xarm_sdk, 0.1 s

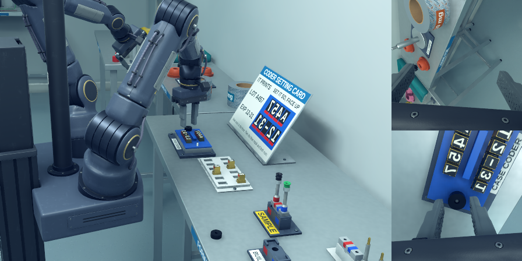R 396 60 59, 0 0 -100, -98 -21 0, 34. L 349 409 208, 58 41 -71, -74 -11 -66, 110. Base. Camera -262 -1289 602, 42 83 -36, 90 -44 4
right.set_servo_cartesian([396.4, 60.1, 59.3, -179.9, 0.1, -77.8])
right.set_gripper_position(259)
left.set_servo_cartesian([348.5, 408.8, 208.1, -136.8, 14.0, -69.0])
left.set_gripper_position(850)
base.move(0.0, 0.0, 0.0)

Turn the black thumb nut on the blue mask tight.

right.set_servo_cartesian([396.7, 59.6, 59.5, -180.0, 0.2, -46.3])
left.set_servo_cartesian([348.5, 408.9, 208.0, -136.8, 14.1, -69.0])
